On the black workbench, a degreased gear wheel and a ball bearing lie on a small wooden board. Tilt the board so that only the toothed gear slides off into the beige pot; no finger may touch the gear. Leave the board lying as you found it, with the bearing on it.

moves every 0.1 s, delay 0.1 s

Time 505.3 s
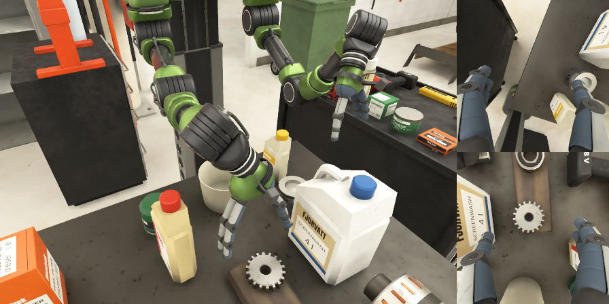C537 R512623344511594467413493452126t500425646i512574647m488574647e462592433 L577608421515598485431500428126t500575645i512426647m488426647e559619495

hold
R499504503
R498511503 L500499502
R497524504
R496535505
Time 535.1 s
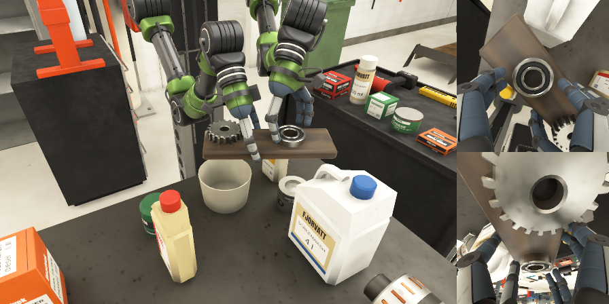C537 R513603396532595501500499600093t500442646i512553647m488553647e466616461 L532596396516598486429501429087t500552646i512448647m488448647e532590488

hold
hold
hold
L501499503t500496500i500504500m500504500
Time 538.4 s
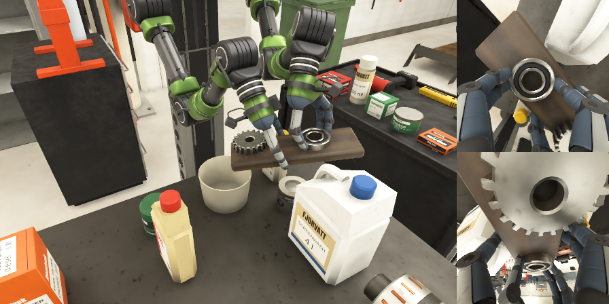C537 R531610396549587502498499600093t500442646i512553647m488553647e468620467 L550601397534593486432514428064t500541645i512459646m488460646e536594490

R522511503500500491500 L521509503500500492500
R515508503500500493500 L514507503500500494500
R508505503500500495500 L507505503499500496500
R503502503 L503503503499500497500
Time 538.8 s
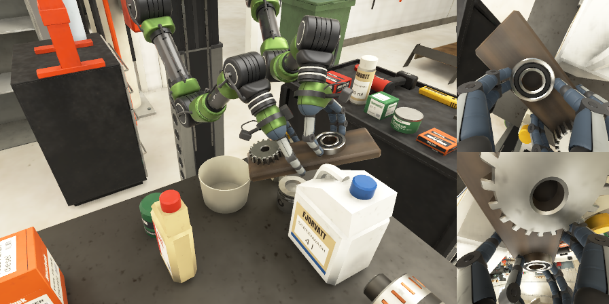C537 R539615397557582502498499600093t500442646i512553647m488553647e468623469 L557604397542590487433520428064t500541645i512459646m488460646e537596491

R500498502500500498500
R498496502500500498500 L499498502500500498500
R498494502500500498500 L499496502500500498500
R497494502500500498500 L498495502500500498500
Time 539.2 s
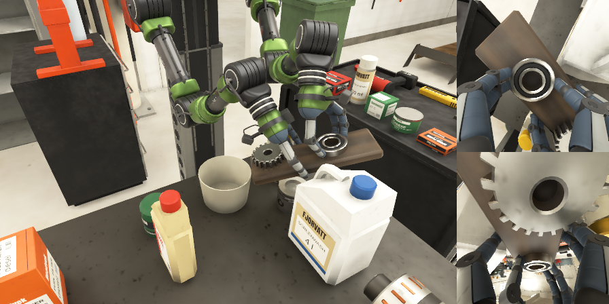C537 R540616397559581502498499600093t500442646i512553647m488553647e467623470 L557605397544589487434522428064t500541645i512459646m488460646e536596491

R497494503500500498500 L498496503499500498500
R497493503500500497500 L498496503
L499496503499500498500
R498493503500500498500 L499496503500500498500
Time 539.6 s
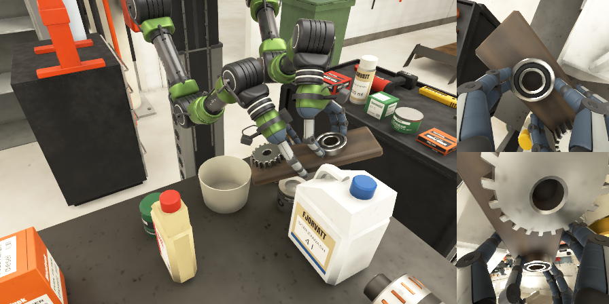C537 R540615397561579502498499600093t500442646i512553647m488553647e466624470 L557604397546588486435523428064t500541645i512459646m488460646e535596491

R498494502500500498500 L499496503
R498494502500500498500 L498496502500500498500
R498494502500500498500 L498496502
R498493503500500498500 L498496503
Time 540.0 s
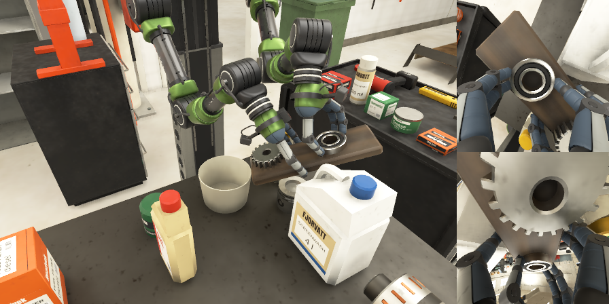C537 R539615396562578502498500600093t500442646i512553647m488553647e466624470 L556603397548587487435525428064t500541645i512459646m488460646e534595491

R497493503500500498500 L498496503500500498500
R497493503500500498500 L498496503
R497494502501500498500 L498496503499500498500
R498497502501500498500 L498495502
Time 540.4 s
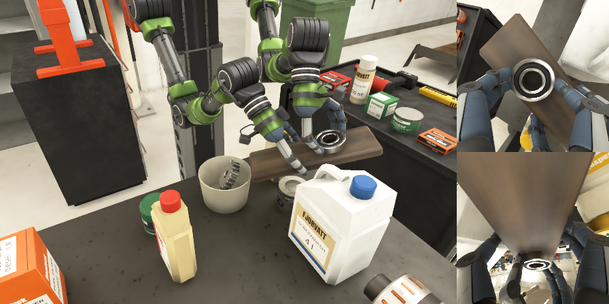C537 R539613397564577502498500600093t500442646i512553647m488553647e465625470 L556602397550586487436527428064t500541645i512459646m488460646e533595491

R499497502500500498500 L498496502500500498500
R499497502500500498500 L498496502500500498500
R498497502500500497500 L497495502
R498496502 L498495502500500498500
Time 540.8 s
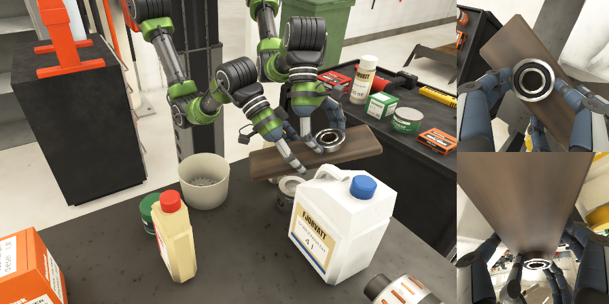C537 R539613397565576502498499600093t500442646i512553647m488553647e465625470 L555602397552585487436528428064t500541645i512459646m488460646e533595491

L498495502
R498496502499500498500 L498495502500500498500
R498496502499500498500
R499496502500500498500 L498496502
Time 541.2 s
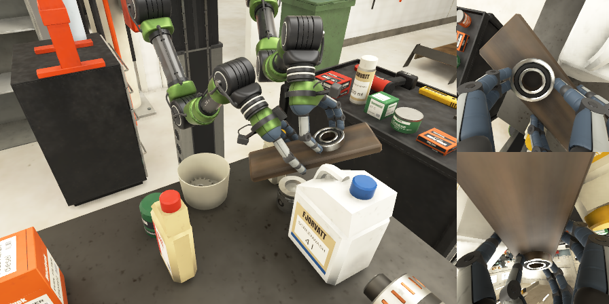C537 R538613397567574502498499600093t500442646i512553647m488553647e464625470 L555601397553584487437529428064t500541645i512459646m488460646e532595490

hold
hold
hold
hold
